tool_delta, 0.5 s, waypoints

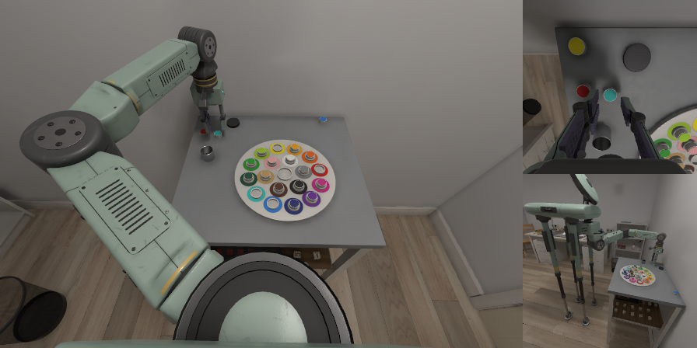R -153 470 559, 0 100 -1, 100 0 -2, 36. Base. Head 1 53. Camera 1324, 0 80 60, 100 0 0

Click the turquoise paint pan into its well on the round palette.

R502501522501501500500 B500500500 E499500
